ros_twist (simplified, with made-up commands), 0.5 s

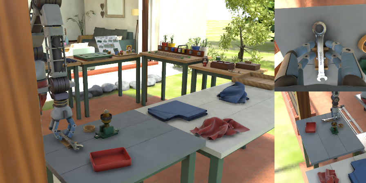R 585 -13 25, 0 0 -100, 2 100 0, 28, tips 18 -22 146, 18 22 146, -18 22 147, -18 -22 146. Camera 1692 -491 590, -73 62 -29, 65 76 0

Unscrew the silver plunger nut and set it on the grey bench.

twist: {linear: {x: 0.031, y: 0.083, z: 0.130}, angular: {x: 0.02, y: 0.00, z: -1.68}}
gripper: {position: 0.030}
thumb: {thumb_x: 0.000, thumb_y: 0.000, thumb_z: 0.000}
index: {index_x: 0.000, index_y: 0.003, index_z: 0.000}
middle: {middle_x: 0.000, middle_y: 0.000, middle_z: 0.000}
ring: {ring_x: 0.000, ring_y: -0.002, ring_z: 0.000}
